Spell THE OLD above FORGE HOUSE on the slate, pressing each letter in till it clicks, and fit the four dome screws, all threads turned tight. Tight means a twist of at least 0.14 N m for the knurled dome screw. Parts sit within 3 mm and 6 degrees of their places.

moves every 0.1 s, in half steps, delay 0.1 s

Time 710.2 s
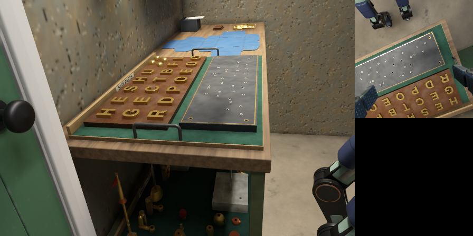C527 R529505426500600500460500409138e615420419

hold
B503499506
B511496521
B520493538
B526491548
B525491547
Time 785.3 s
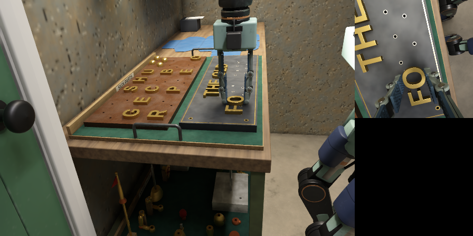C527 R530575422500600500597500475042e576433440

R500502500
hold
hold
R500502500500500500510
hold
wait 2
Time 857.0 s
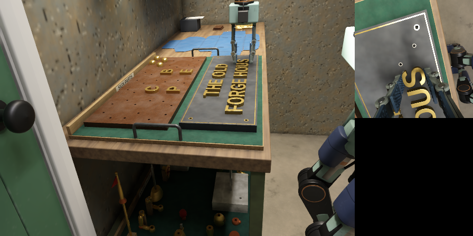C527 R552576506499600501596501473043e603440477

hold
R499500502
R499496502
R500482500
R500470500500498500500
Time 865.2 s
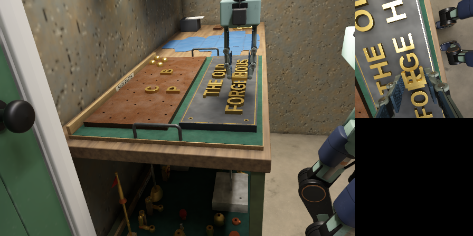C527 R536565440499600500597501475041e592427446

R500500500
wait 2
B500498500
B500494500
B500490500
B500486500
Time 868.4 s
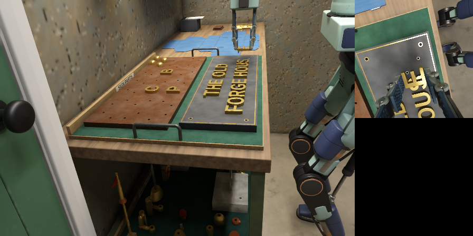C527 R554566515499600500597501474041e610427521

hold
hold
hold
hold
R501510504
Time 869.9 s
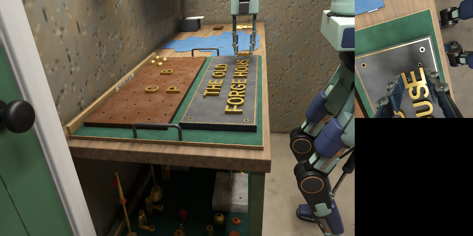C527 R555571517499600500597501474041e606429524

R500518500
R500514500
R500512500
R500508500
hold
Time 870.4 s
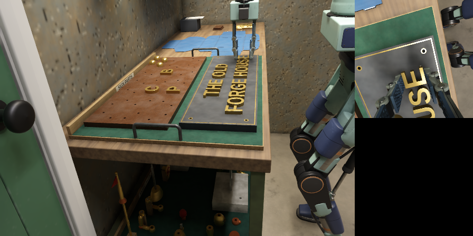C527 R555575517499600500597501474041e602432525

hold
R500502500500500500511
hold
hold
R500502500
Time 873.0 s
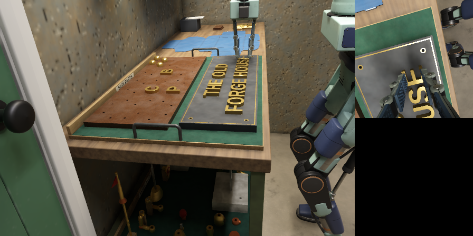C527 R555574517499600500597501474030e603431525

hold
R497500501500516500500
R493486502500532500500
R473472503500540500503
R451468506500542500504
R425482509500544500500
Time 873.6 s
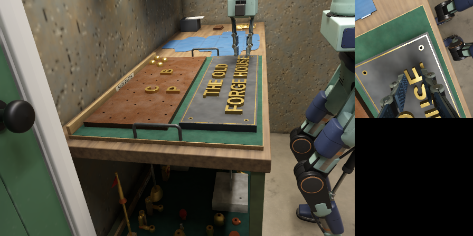C527 R552571518499600500590501456031e604430523

R409496510500544500500
R405502511500542500500
R405502511500544500503
R402502512502544501500
R404504512502542501500
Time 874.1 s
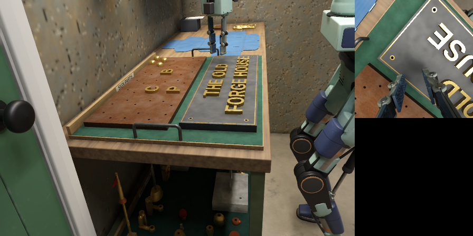C527 R528569520500600500564500423037e591437524

R402504512501544503500
R405504511499544502503
R405502511499542502500e447552500
R404502512501542503500
R404502512501542503500
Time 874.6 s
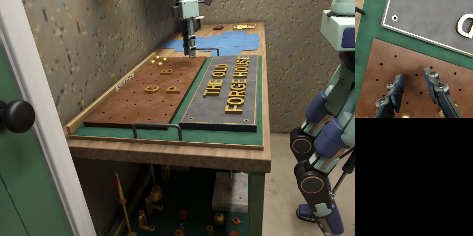C527 R502569523501600500528500404040e574450523

R405502511501544503500
R416504510501544503500
R431504509501542503500
R451504506501536503500
R467506503499530502500
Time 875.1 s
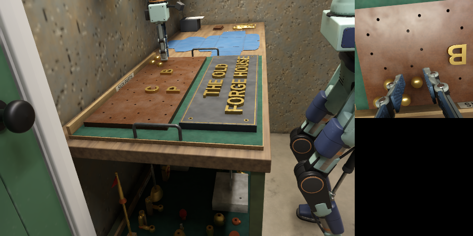C527 R481570526501600500492500400040e560468519

R484506503499516502500
R495504502501504503500
R500500500
hold
R500500500500500500500
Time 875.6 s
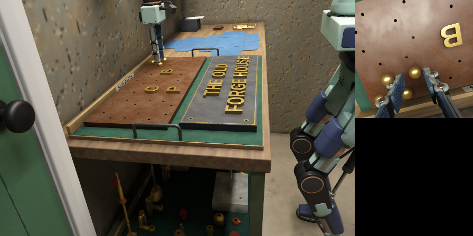C527 R475571527500600501474500403040e558473517

hold
hold
R499508497
R499516497
R499520497
R500518500
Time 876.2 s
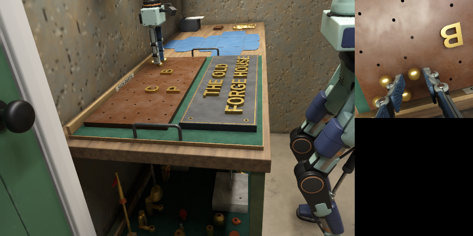C527 R475574526500600501474500403040e557474517

R502516501
R500514500500500500496
R500508500
R500502500500500500476
hold
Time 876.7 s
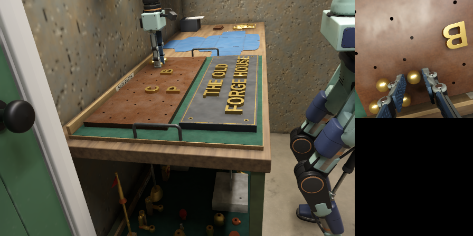C527 R475577526500600500474500403034e557476517

hold
hold
hold
hold
hold
R500492500
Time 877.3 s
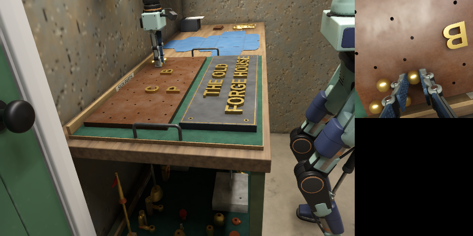C527 R475577526500600500474500403025e557476517

R500482500500492500500
R504466501500454500500
R514456503500414500500
R542462507498394499500
R571478510498394499500
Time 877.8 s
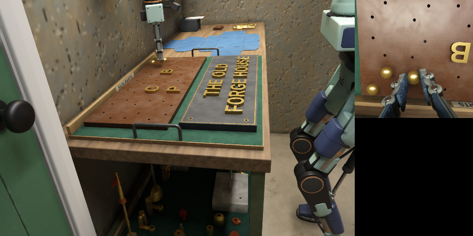C527 R477569527499600501518501402025e559471519

R585492511500394500500e559436549
R590498511501392498500
R591500512499390497500
R589502513499392497500
R589502513501394498500
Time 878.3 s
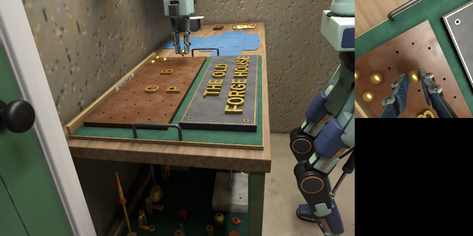C527 R498568529499600500589501454025e575455531

R589502513501394498500
R591500513501392498500
R587502512499392497500
R577502511498392499500
R562504510500396500500e553498542
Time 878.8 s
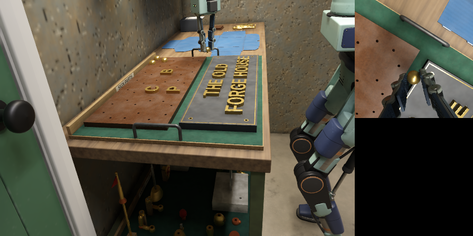C527 R525569533499600501580500560025e592446541

R542510507500408500500
R525514502501426498500
R510510501501456498500
hold
hold
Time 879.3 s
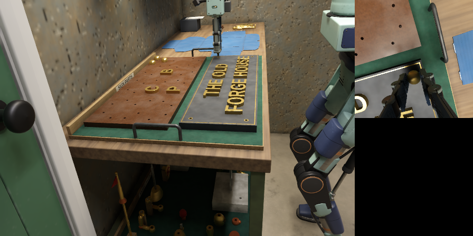C527 R533571535499600501529499596025e601447550

R500500500
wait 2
R501506498499500502500
R501512496
R501514498
R500514500
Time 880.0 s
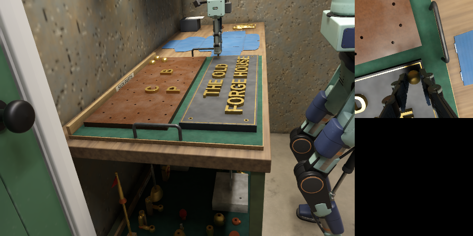C527 R533572534499600500528500596025e600447550

R500514500
R500512500500502500500
R500506500500516500500
R500502500500536500500
R500502500498568499500
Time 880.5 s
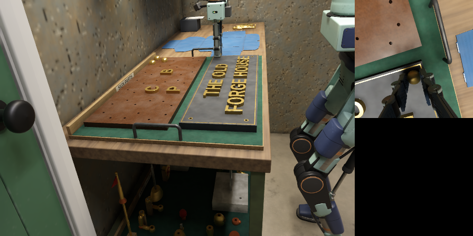C527 R533575534499600500530500595025e599448550

R500502500498596499500
R500502500498606499500
R500502500497608501500
R500502500497610501500
R500502500500612500500
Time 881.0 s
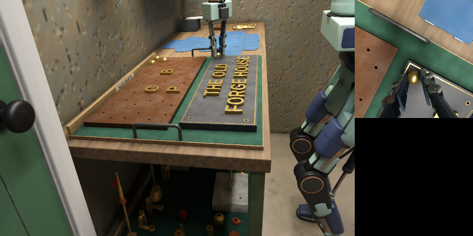C527 R533575534499600500588501548025e596444541

R500502500500612500500
R500502500497608501500
R502502501498608499500
R502502501500612500500
R502502501500610500500
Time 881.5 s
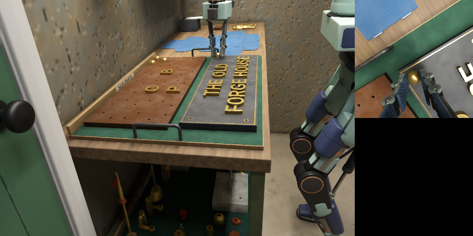C527 R533575534498600500585501448025e592440531

R502502501498610499500
R502502501498608499500
R502502501498612499500
R502502501498610499500
R503502503496610499500e488500479
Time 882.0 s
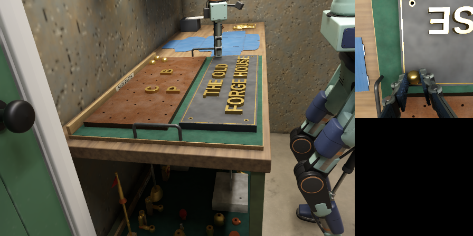C527 R533575534498600501488501401025e589438521

R504504501496610499500
R504504501497608501500
R504504501498610499500
R504502501498610499500
R504502501498610499500
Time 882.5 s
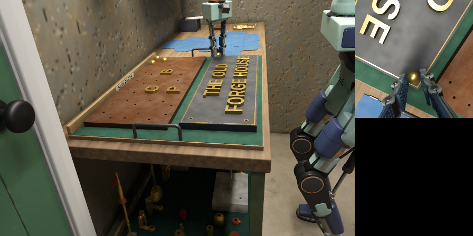C527 R533575534499600501413499451025e585438512

R504502501500612500500
R504502501500612500500
R504502501500608500500
R504502501500610500500
R504502501498610499500
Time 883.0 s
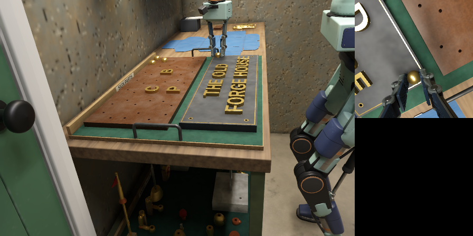C527 R533575534499600500419499559025e582439503

R504502501498608499500e489508473
R504504501500612500500
R504502501498612499500
R504502501498604499500
R504502501499580497500
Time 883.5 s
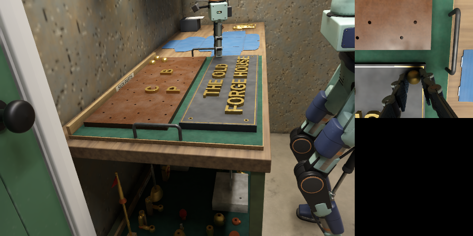C527 R533575534498600500500500600025e579441494

R504502501499552497500
R504502501498524499500
hold
hold
R504502501498498499510
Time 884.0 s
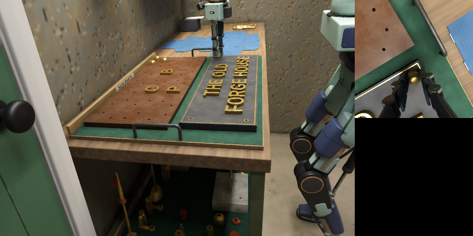C527 R533575534498600501551500586025e577443489

R504502501498498499509
hold
hold
R500502500500498500500
R498500499500484500500
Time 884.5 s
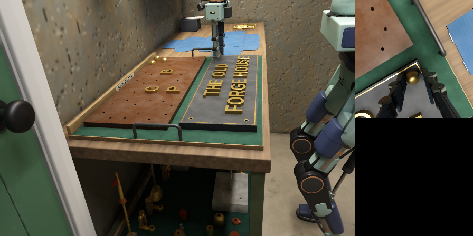C527 R533576534498600500551501586034e577443490

R498498499500464500500
R498496499500432500500
R498498499500404500500
R499500502502394501500
R500500500502390501500
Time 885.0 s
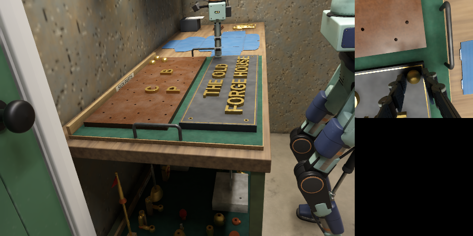C527 R533575534499600500514500599034e578441494

R501500498500388500500
R500500500500390500500
R499500502500390500500
R500500500500392500500
R500500500502390501500
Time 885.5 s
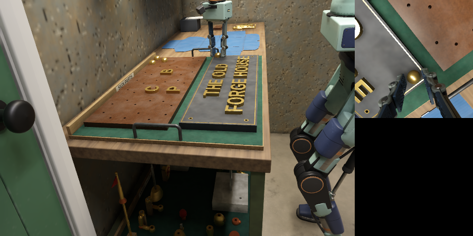C527 R533575534499600500416499555034e582439504

R500500500502390501500
R501500498500392500500
R500500500500390500500e515498541
R500500500500388500500
R500500500500392500500
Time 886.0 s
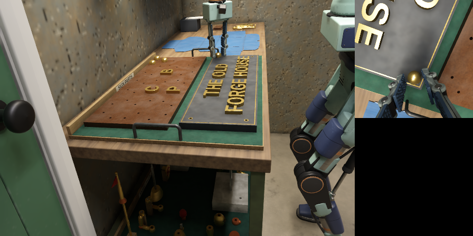C527 R533575534499600500406499465034e585438513

R500500500500392500500
R500500500502388501500
R500500500502390501500
R500500500500390500500
R500500500500392500500
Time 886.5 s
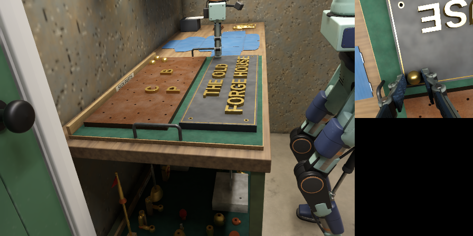C527 R533575534498600501494500400034e589438522

R500500500502390501500
R501500498502390501500
R500500500501392498500
R500500500501390498500
R500500500500388500500
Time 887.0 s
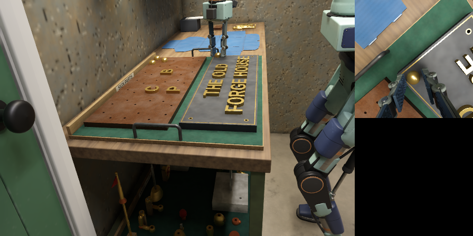C527 R533575534499600500582501443034e592440531

R500502500501392503500
R500502500502390501500
R500500500500392500500e514520543
R499500502500390500500
R501500503502390501500
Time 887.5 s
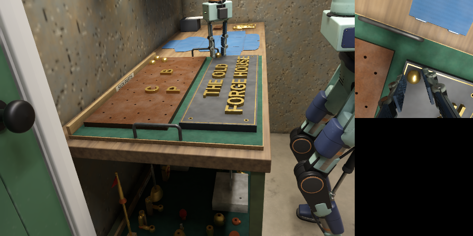C527 R533575534499600500590501543034e596444542

R501500498502398501500
R499500497500422500500
R500500500500452500482
R499500502500490500500
R502500501500528500500
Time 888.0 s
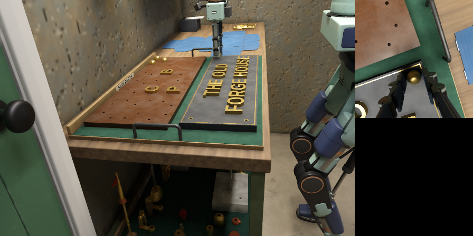C527 R533575534499600500532500595034e598448550

R500500500500568500500
R500500500498596499500
R500500500498610499500e488482468
R500500500500610500500
R500500500500612500500
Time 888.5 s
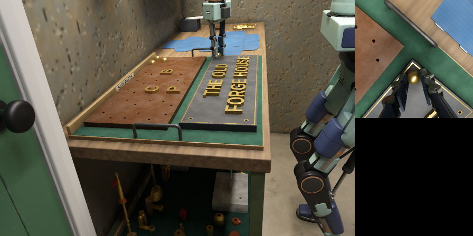C527 R533575534499600500582501557025e596445544

R500500500498612499500
R500500500498612499500
R502500501500610500500
R502500501500612500500
R502500501498610499500
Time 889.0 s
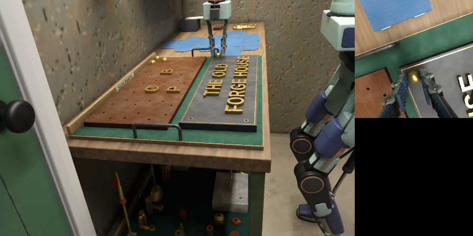C527 R533575534499600500590501457025e593440533

R502500501500608500500
R502500501500610500500
R502500501498608499500
R502500501498610499500
R502500501498612499500
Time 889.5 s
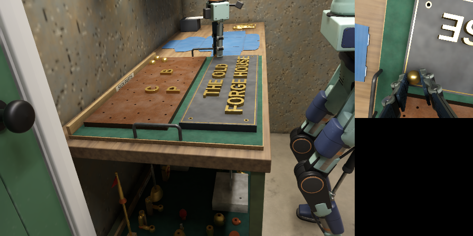C527 R533575534498600501519501402025e589438523

R502500501498612499500
R502500501496610499500
R502500501496610501500
R502500501497610501500
R502500501499612502500e492500474
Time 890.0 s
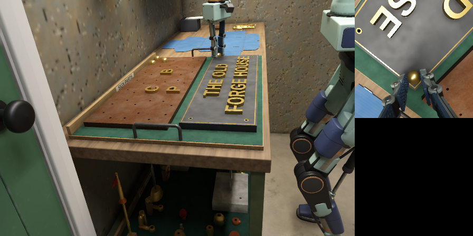C527 R533575534499600500425500434025e585438514

R502500501500608500500
R502500501499610502500
R502500501499610502500
R502500501500610500500
R500500500500610500500
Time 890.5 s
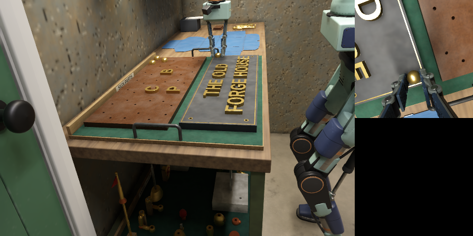C527 R533575534499600500409499541025e582438505

R500500500500610500500
R500500500500610500500
R500500500500608500500
R502500501500610500500
R502500501498604499500
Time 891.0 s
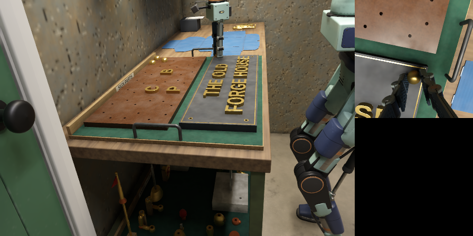C527 R533575534499600500490499599025e579441495

R499500502498580499500
R499500502500552500500
R499500502500524500500
hold
hold
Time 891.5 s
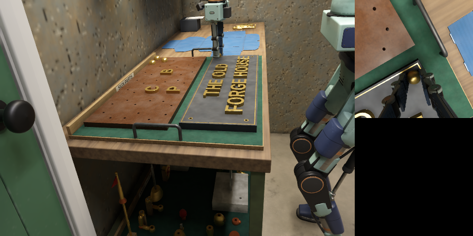C527 R533575534499600501550500586025e576443489

R501500503500500500510
R501500503500500500509
hold
R499500497
R499500497500496500500
